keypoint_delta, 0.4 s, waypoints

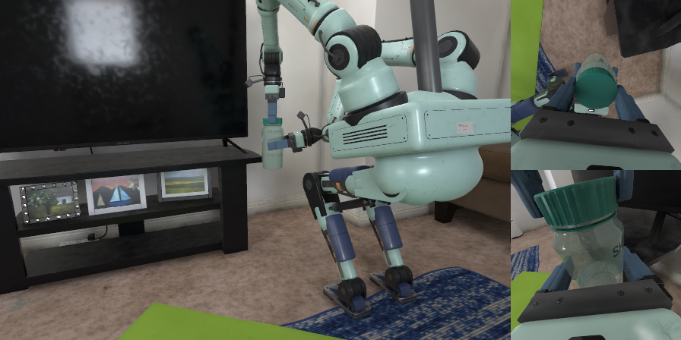R 57 194 1226, -98 18 3, 3 0 100, 85. L 63 99 1225, 0 100 0, 9 0 100, 71. Camera 670, 0 23 97, 100 1 0

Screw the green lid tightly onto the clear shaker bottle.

R500500500500500510500500490 L500500500499500490501500510
